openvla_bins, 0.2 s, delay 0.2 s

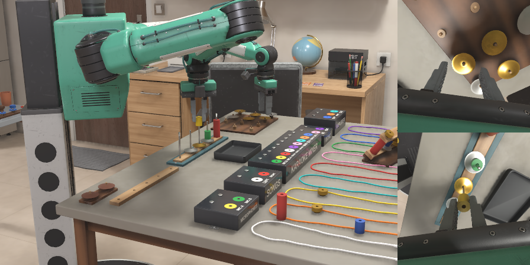R 0 -49 1837, 2 96 27, 99 -5 12, 21. L 255 -88 2158, 2 96 27, -30 -25 92, 56. Base. Camera 569, -2 -96 -27

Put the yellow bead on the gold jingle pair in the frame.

128 150 134 128 128 128 24 128 128 128 128 128 128 129 128 128 128
